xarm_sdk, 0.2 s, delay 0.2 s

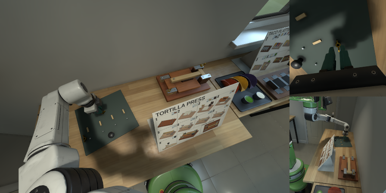R 766 382 67, 0 0 -100, 100 -1 0, 16. Base. Head -17 63. Camera 502 177 621, 43 -13 -89, -29 -96 0
arm.set_servo_cartesian([765.8, 382.0, 67.3, -179.9, -0.1, 89.5])
arm.set_gripper_position(146)
base.move(0.0, 0.0, 0.0)
head.move(-17.2, 63.0)

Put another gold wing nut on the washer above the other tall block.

arm.set_servo_cartesian([766.4, 381.0, 38.0, -179.9, -0.1, 89.5])
head.move(-17.1, 63.0)
